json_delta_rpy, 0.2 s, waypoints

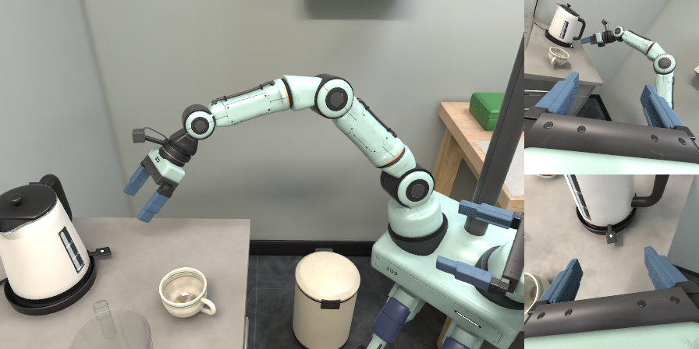R 506 -511 132, 69 -17 -71, -24 -97 1, 94. L 269 66 272, 19 -98 -7, -90 -20 38, 94. Camera 812 201 729, -56 -58 -58, -72 69 0

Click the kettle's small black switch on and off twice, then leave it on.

{"done": true}
